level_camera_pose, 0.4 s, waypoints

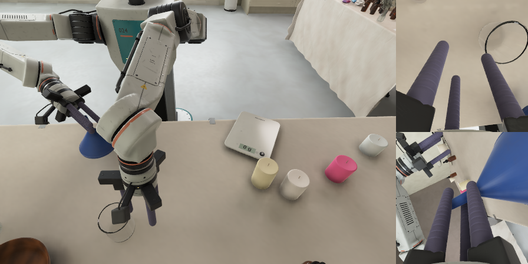R -296 440 428, 77 35 -54, -52 83 -21, 26. L -109 486 201, -2 99 -16, -100 -3 -6, 60. Camera 603, 2 73 68, 100 -3 0
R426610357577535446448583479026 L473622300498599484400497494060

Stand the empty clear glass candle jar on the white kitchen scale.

R426610357577535446448583479016 L456621298494597475400493495111
